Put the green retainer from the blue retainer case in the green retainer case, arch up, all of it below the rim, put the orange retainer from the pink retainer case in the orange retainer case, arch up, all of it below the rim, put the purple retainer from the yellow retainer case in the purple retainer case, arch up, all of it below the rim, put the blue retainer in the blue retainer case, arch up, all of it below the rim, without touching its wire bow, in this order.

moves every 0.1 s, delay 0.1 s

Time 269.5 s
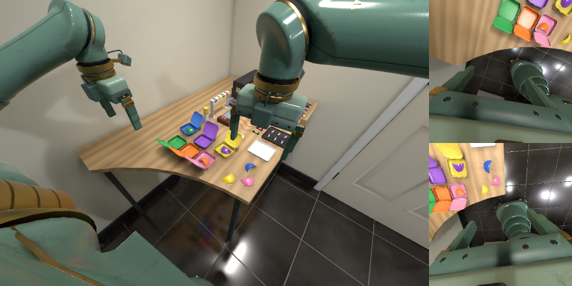C544 R528560309500600500585500448110e582506260 L437565338499600500585501448110e384536298

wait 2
R500500499 L499500500
L498500501
L497501502500499499500
R500499500 L495501504500498499500
L494502505500498499500
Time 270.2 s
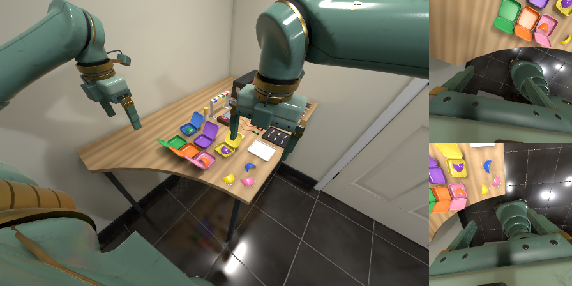C544 R528561309500600500585500448110e582506260 L436565339500600500586500448110e384536298

Re500500501 L493503505500498499500e499507498
Re500501501 L492504506500497498500e499509498
Re500501501 L492505507500497498500e499509497
Re500500501 L492506507500498498500e499508497
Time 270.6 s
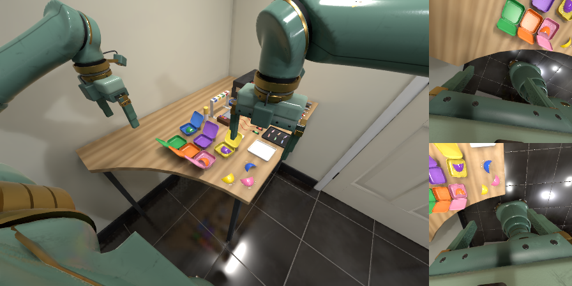C544 R528560309500600500585500448110e582506260 L433566341502600500587498451110e383538297

L491508508500498497500e500510497
L492509509499498497500e501513498
L493511509499498497500e502512501
L495512510499498497500e502515500
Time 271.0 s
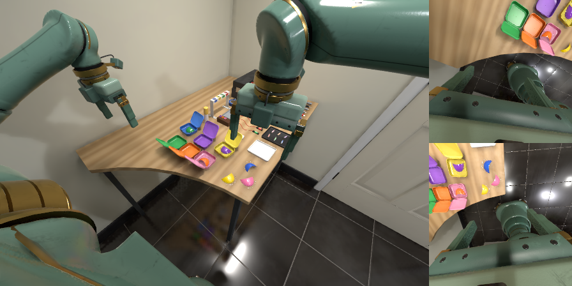C544 R528560309500600500585500448110e582506260 L430570345506600498589494454110e383542296

L497515510499499497500e504516503
L500514511499500496500e504515503
L502516511498501496500e506517505
L505516512499501497500e509515509
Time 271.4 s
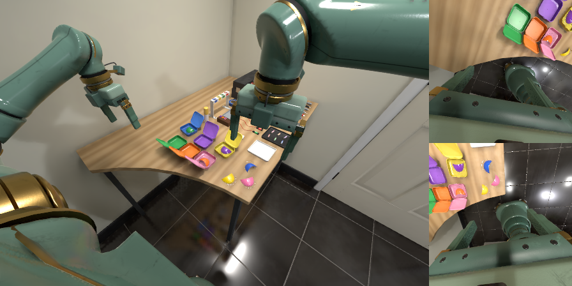C544 R528560309500600500585500448110e582506260 L429577349511599496589488455110e384549297

L508516512499502497500e510515510
L511515513499504497500e512514512
L513514514499505498500e514513514
L516512514500505499500e515511515
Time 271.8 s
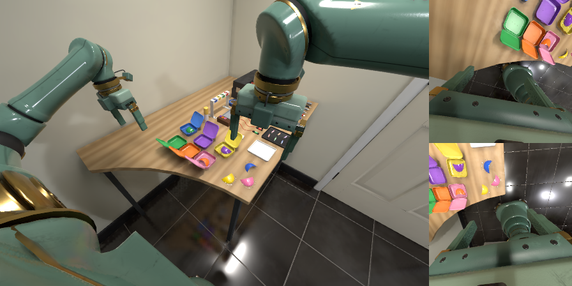C544 R528560309500600500585500448110e582506260 L433583355516599493586483452110e389554301

L518510514501505499500
L519508515501506500500
L519505515501506501500
L519503515502507501500e516500516
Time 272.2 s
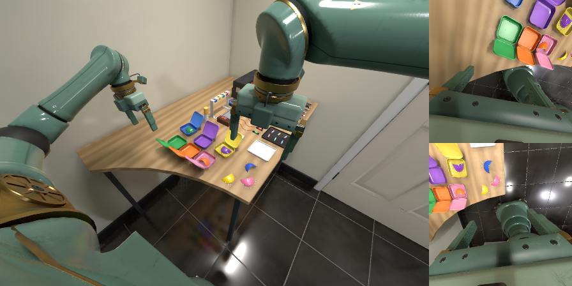C544 R528560309500600500585500448110e582506260 L440588361516598491581482445110e395558308

L518501514502507502500e515496515
L516498514503506503500e515495515
L515496514503506503500e514494514
L513495513503506503500e513493513
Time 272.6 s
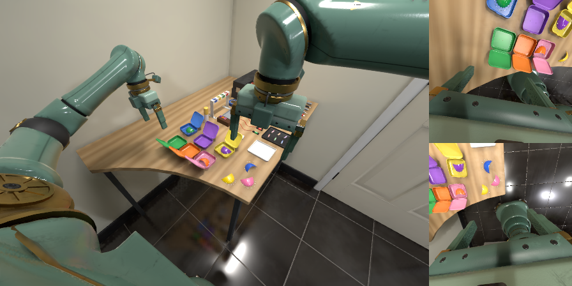C544 R528560309500600500585500448110e582506260 L448589368511599492576486436110e402557315

L511493512503505503500e512492511
L510493510504504503500e510491509
L508493509504504504500e509491508
L506493508503503504500e508493507
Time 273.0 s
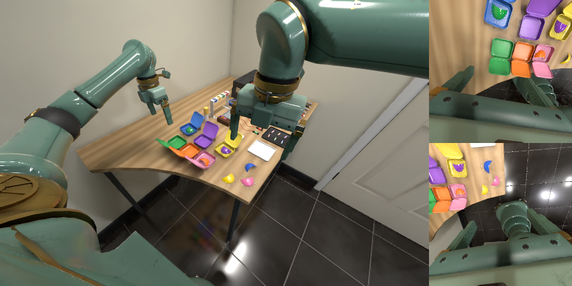C544 R528560309500600500585500448110e582506260 L454586373506600496571493430110e408554320

L505493508502502503500e507493506
L503494506502502502500e505494505
L502495504e503495503
L501497502501501501500
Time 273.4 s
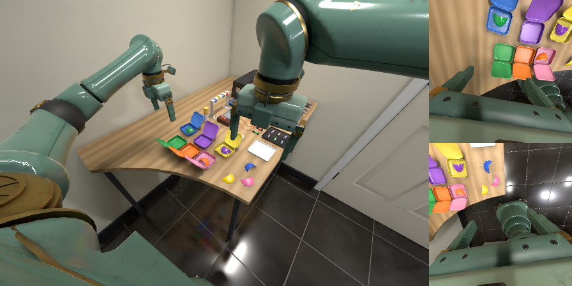C544 R528560309500600500585500448110e582506260 L456583376501600499568499427110e411550323

hold
hold
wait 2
L500499499
hold
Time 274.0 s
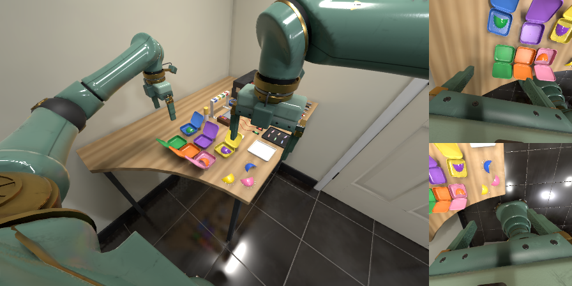C544 R528560309500600500585500448110e582506260 L456583377500600500568500426110e411550323

L500499499
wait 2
R500501499 L500501499
R500508500e500501500 L500507500e495496500
R501516501e500506501 L500516500e492499501
R500521500e502512503 L500522500e493507502
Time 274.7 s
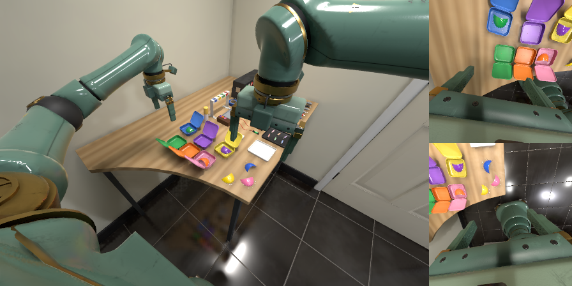C544 R528561308500600500585500448110e582505260 L456583376500600500568500426110e410547323

R500520500e503514503 L501521500e494512502
R500514499e502510502 L500514499e495510501
R499506498e501504500 L499505498
R499500498e499498499
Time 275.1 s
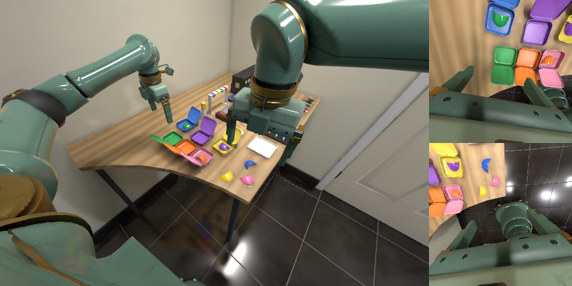C544 R526560305500600500585500448110e580501257 L453583372500600500568500426110e405542320

hold
hold
hold
R505500497500501500500 L503507505500500500460
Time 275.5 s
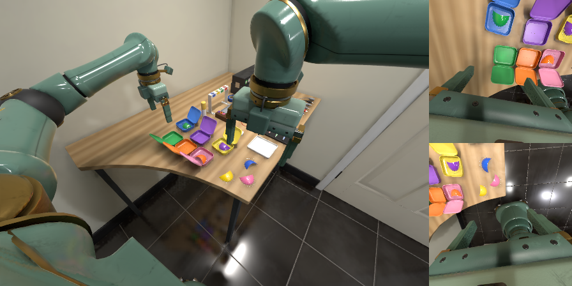C544 R525560305500600500585500448110e580500257 L453582372500600500568500426110e405543320

R511499492500503500500 L506513511500500500460
R520499487500505500500 L510519519500500500460
R527500483500506500500 L513523527501500500479
R534500479500508500500 L517525534
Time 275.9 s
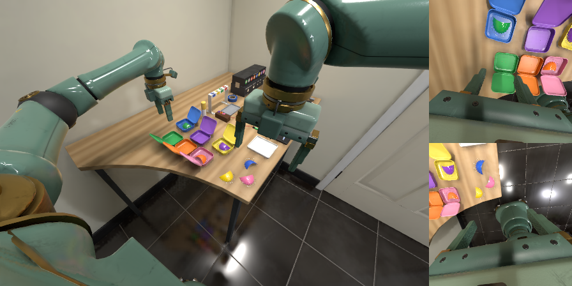C544 R531560301500600500583500444110e585500254 L456588379500600499568500426050e409545322

R539499476500509500500 L519526538501499500500
R542499475499510500500 L518526535
R541500475499510500500 L515525529501500500500
R536500477499509499500 L510521520
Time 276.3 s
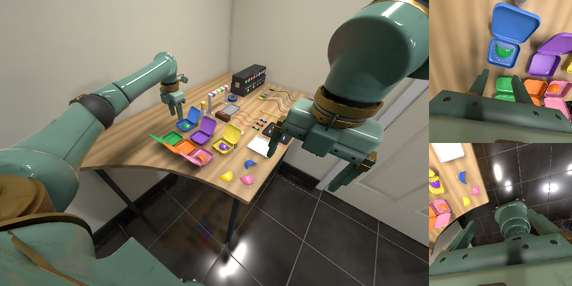C544 R548560291499600500574501433110e599500243 L464599393500600499568499427050e427551329

R529499481500507499500 L506516513
R520499486500505500500 L502509507
R512499491499503500500
R506499496
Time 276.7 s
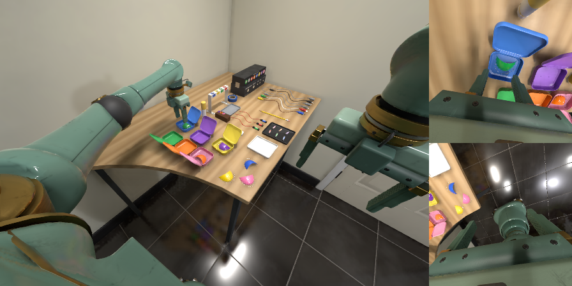C544 R559560284499600501568501427110e609500233 L466605398500600499568499426050e437552332

hold
hold
R500500499
L501500499
L505500500500501500500
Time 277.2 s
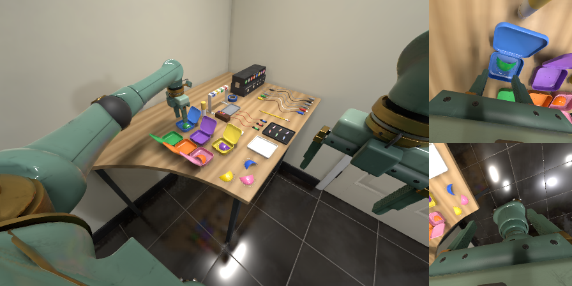C544 R560560284500600500568500426110e610500232 L466605398500600500568500427050e437552331

L510499502500503500500
L512499502500503500500
L510500501500503500500
L505500500
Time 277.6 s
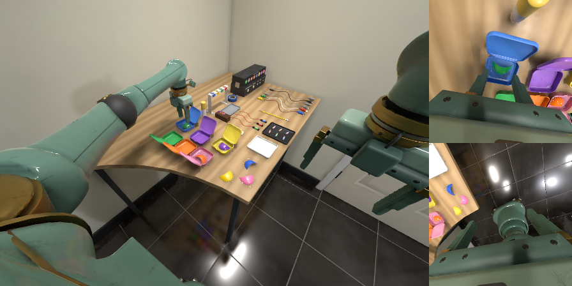C544 R560560284500600500568500426110e610500232 L470605399500600500565500424050e440552332

L502499500
hold
hold
L499510500
L498520500
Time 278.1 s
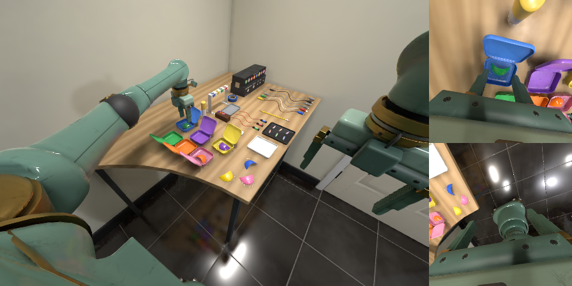C544 R560560284500600500568500426110e610500232 L471605399500600500565500424050e442552332

L499520499
L499514500501500500506
L500509500
L500507499
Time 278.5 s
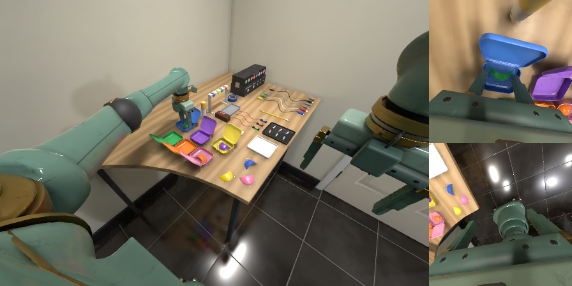C544 R560560284500600500568500426110e610500232 L471613399500600500564500424056e443555332

L500506499
L500505500
L500505500
L500504499
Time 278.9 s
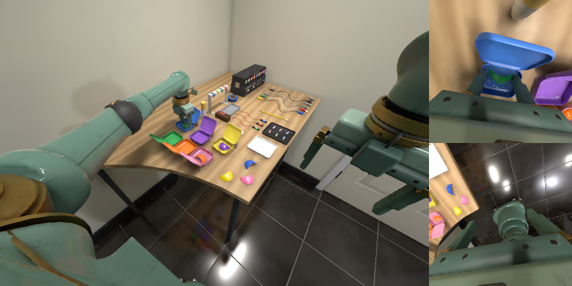C544 R560560284500600500568500426110e610500232 L471615399500600501565500424056e443556331

L499504499
hold
L499504499499499500497
hold
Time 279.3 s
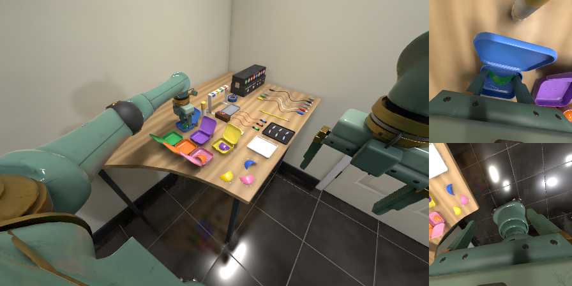C544 R560560284500600500568500426110e610500232 L471616399500600501564501424056e444556332

hold
L500504499500500500497
hold
L499504499499500499496
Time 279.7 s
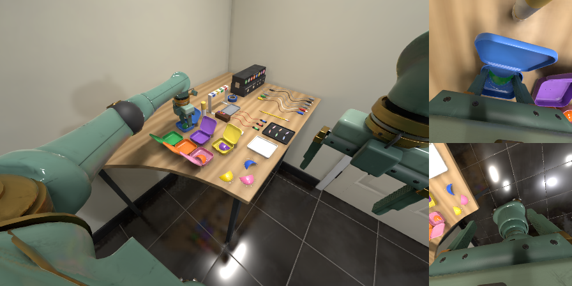C544 R560560284500600500568500426110e610500232 L471616399500600501565501424054e444556332

L499504499499500499508
hold
hold
hold
hold
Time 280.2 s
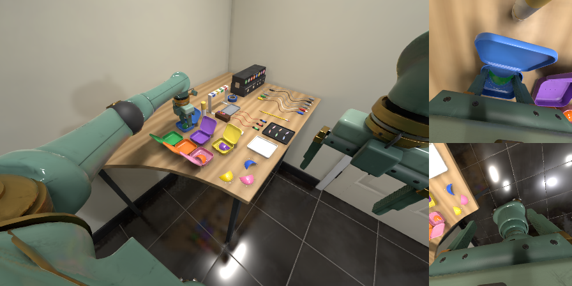C544 R560560284500600500568500426110e610500232 L471616399500600501565501424054e444556332

hold
L499495499499500500507
L499485499
L500477500
L500475498
L497481494500499500500
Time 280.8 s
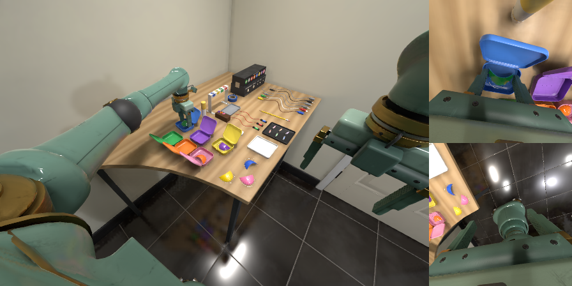C544 R560560284500600500568500426110e610500232 L471611399500600500565500424053e443554332

L493487489500498500500
L488493481500497500500e465500493
L484497473500496500500
L480500464499494500500
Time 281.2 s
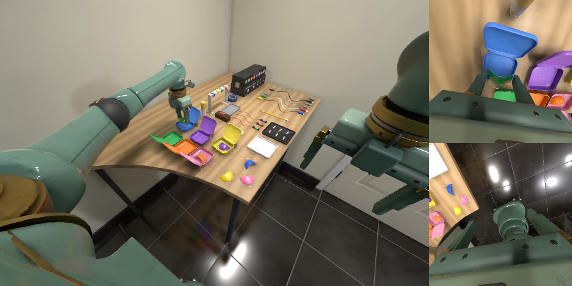C544 R560560284500600500568500426110e610500232 L468605395500600501567501426053e433554330

L478501460499493500500
L479502463499493499500
L482503469498495499500
L488504478498496500500
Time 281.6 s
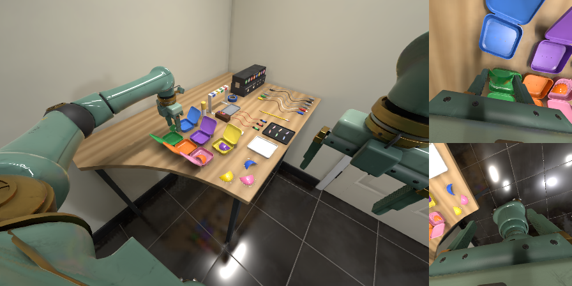C544 R560560284500600500568500426110e610500232 L460606380500600502573501432053e413553323

L493503486
L496502493
hold
hold
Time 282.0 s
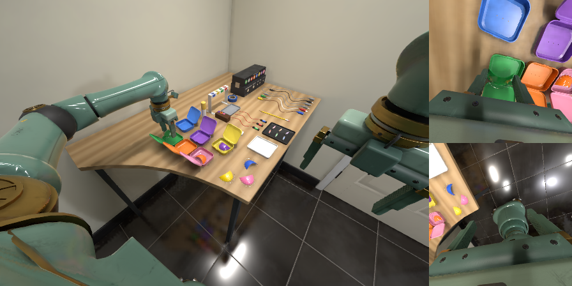C544 R560560284500600500568500426110e610500232 L456607373500600500576500435053e406552319

hold
hold
L505498500
L509497501500502500500
L511499501
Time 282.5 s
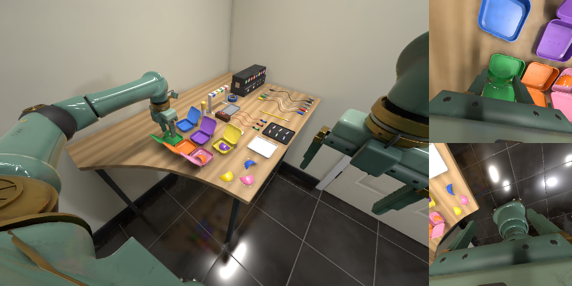C544 R560560284500600500568500426110e610500232 L456607373500600500576500435053e407552319

L509501500501502500500
L505502500
hold
hold
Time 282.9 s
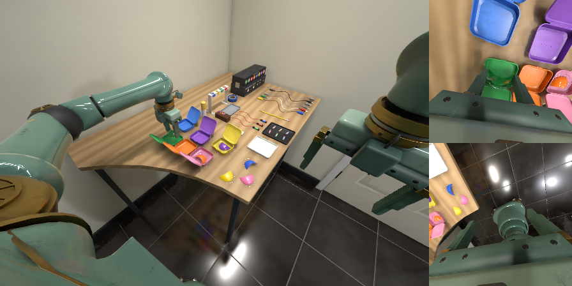C544 R560560284500600500568500426110e610500232 L460608374500600501574501433053e409553321

hold
L500500499499500499500
L500503499497500497500
L500505499496500496500
L500505499497500496500
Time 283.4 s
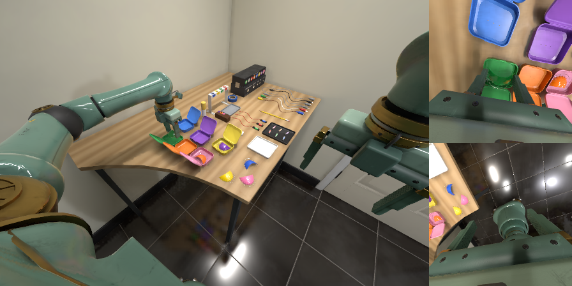C544 R560560284500600500568500426110e610500232 L460608374502600499574498433053e409553321

L500505499498500497500
L499505500
L498505501
L498504501
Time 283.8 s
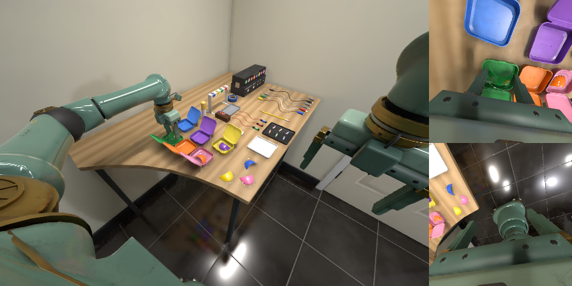C544 R560560284500600500568500426110e610500232 L460611374506600495574492433053e409554321

L499504501501500501500
L500504500502500502500
L500505499503500504500
L500505499504500504500
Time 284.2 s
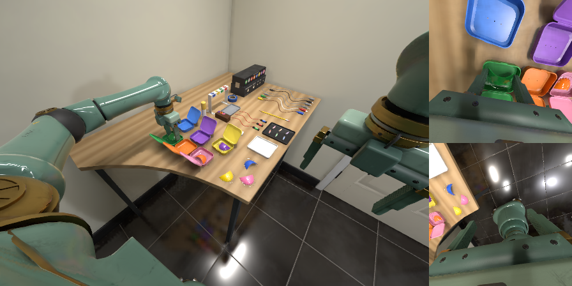C544 R560560284500600500568500426110e610500232 L460613374505600496574494433053e410555320

L501504499503500503500
L500503499501500501510
L500502499500500501506
hold
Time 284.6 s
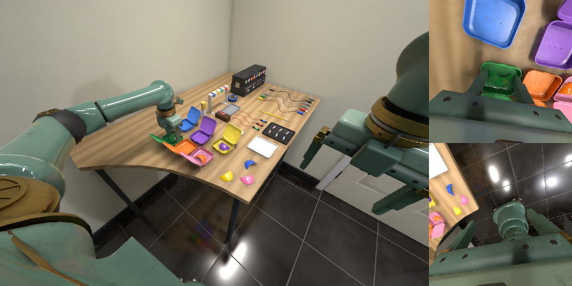C544 R560560284500600500568500426110e610500232 L460615374500600500574500433055e410556320

hold
hold
L499501500500500500497
hold
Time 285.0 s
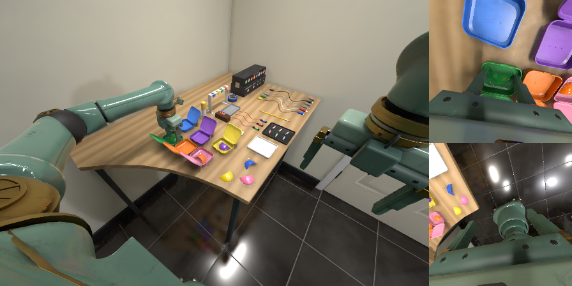C544 R560560284500600500568500426110e610500232 L460615374500600500574500433057e410556320

hold
hold
hold
L500494499
L500488499
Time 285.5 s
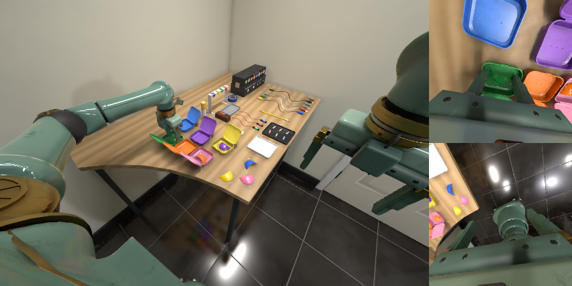C544 R560560284500600500568500426110e610500232 L460615374500600500574500433054e410556320

L500482499
L501479499
L504482496
L509488490500500500496
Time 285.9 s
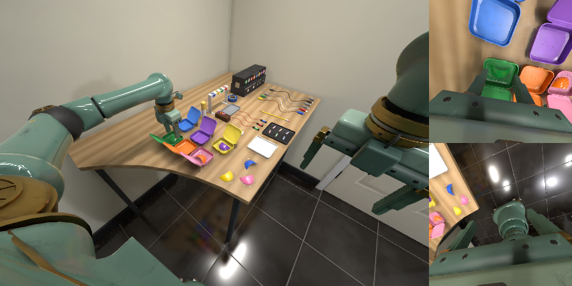C544 R560560284500600500568500426110e610500232 L460608374500600500574500433054e409553321

L516493483
L522495477500499500500
L529498472499498500500
L533500468499498500500
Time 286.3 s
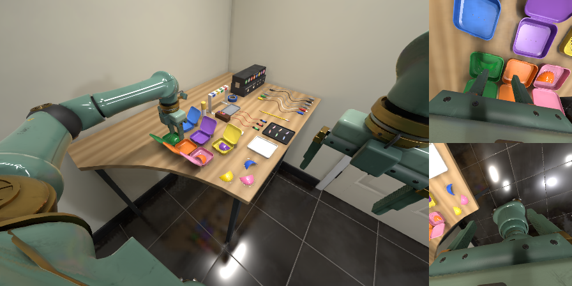C544 R560560284500600500568500426110e610500232 L467605366500600501575501433050e409552321

L535502466
L534503466500499500500
L529503470500498500500
L524503475
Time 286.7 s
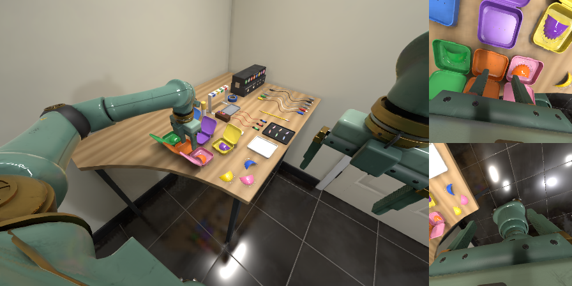C544 R560560284500600500568500426110e610500232 L481606352500600501576501435050e413554323

L517502483499499499500
L511502489
L505501494
hold
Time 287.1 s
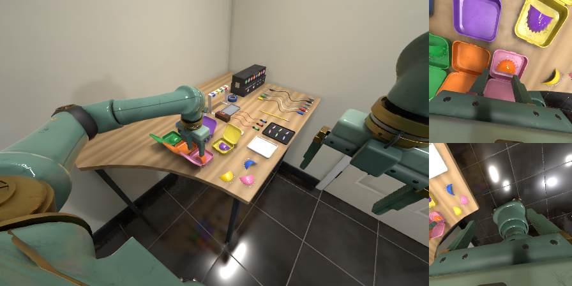C544 R560560284500600500568500426110e610500232 L488607345500600500577500436050e417555324

hold
hold
L504500500500501500500
L508500499
L509499499500502500500
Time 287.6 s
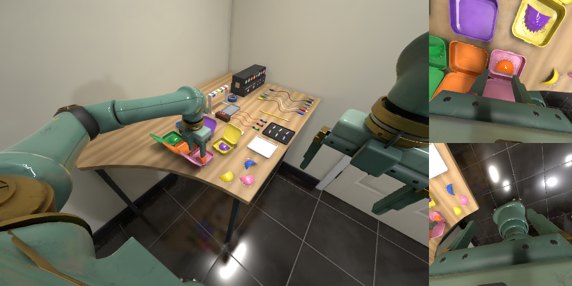C544 R560560284500600500568500426110e610500232 L489607345500600500576500436050e418555325

L507499499
L504500499500501500500
hold
hold
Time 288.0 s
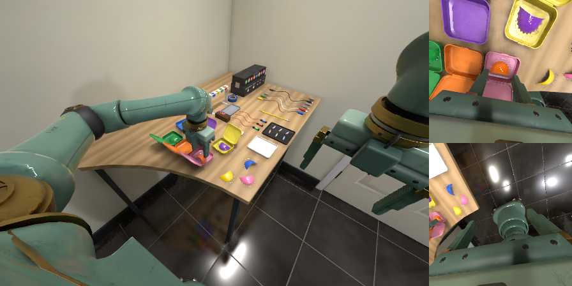C544 R560560284500600500568500426110e610500232 L491607345500600500575500434050e420556326

L499506499
L499513499
L499515499
L500512500500501500506
